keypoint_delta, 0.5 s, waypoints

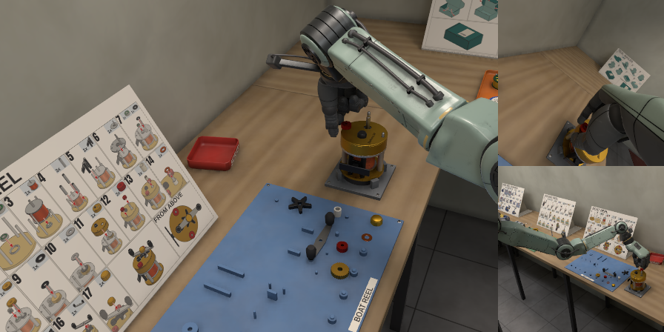R 134 510 811, 1 100 1, 42 -2 91, 10, tips 19 36 148, 21 77 150, 8 53 89, -13 49 80. Base. Camera 635, -5 60 80, 100 8 0

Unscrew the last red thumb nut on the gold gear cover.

R531499516503501509495501491t500500500i500499500m500500500r500500500 B500500501
